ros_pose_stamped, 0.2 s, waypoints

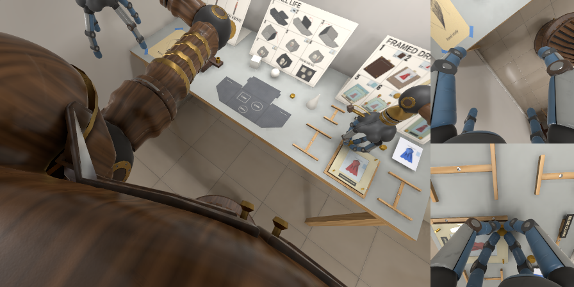R 665 -350 39, 0 0 -100, 51 -86 0, 19, tips 0 -19 178, 18 0 179, 0 19 178, -20 0 178. L 501 640 317, 0 0 -100, 0 -100 0, 195, tips 0 110 179, 110 0 179, 0 -110 179, -110 0 179. Base. Camera 93 28 734, 38 20 -90, 45 -89 0
right_pose: {position: {x: 0.6649, y: -0.3502, z: 0.0385}, orientation: {x: 0.965, y: 0.263, z: -0.001, w: 0.000}}
right_gripper: {position: 0.0185}
right_thumb: {thumb_x: 0.0000, thumb_y: -0.0190, thumb_z: 0.1782}
right_index: {index_x: 0.0180, index_y: -0.0001, index_z: 0.1785}
right_middle: {middle_x: -0.0001, middle_y: 0.0191, middle_z: 0.1782}
right_ring: {ring_x: -0.0201, ring_y: -0.0005, ring_z: 0.1781}
left_pose: {position: {x: 0.5012, y: 0.6396, z: 0.3169}, orientation: {x: 1.000, y: 0.000, z: -0.001, w: 0.000}}
left_gripper: {position: 0.1954}
left_thumb: {thumb_x: 0.0000, thumb_y: 0.1097, thumb_z: 0.1789}
left_index: {index_x: 0.1097, index_y: 0.0000, index_z: 0.1789}
left_middle: {middle_x: 0.0000, middle_y: -0.1098, middle_z: 0.1788}
left_ring: {ring_x: -0.1098, ring_y: 0.0000, ring_z: 0.1788}
base: {forward: 0.0000, left: 0.0000, turn_left: 0.000}

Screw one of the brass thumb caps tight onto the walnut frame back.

right_pose: {position: {x: 0.6641, y: -0.3506, z: 0.0388}, orientation: {x: 0.979, y: -0.204, z: -0.001, w: 0.003}}
right_gripper: {position: 0.0040}
right_thumb: {thumb_x: 0.0000, thumb_y: -0.0075, thumb_z: 0.1724}
right_index: {index_x: 0.0021, index_y: -0.0004, index_z: 0.1695}
right_middle: {middle_x: -0.0003, middle_y: 0.0033, middle_z: 0.1693}
right_ring: {ring_x: -0.0029, ring_y: -0.0012, ring_z: 0.1690}
left_pose: {position: {x: 0.5009, y: 0.6391, z: 0.3175}, orientation: {x: 1.000, y: 0.000, z: -0.001, w: 0.000}}
base: {forward: -0.0003, left: 0.0004, turn_left: 0.001}
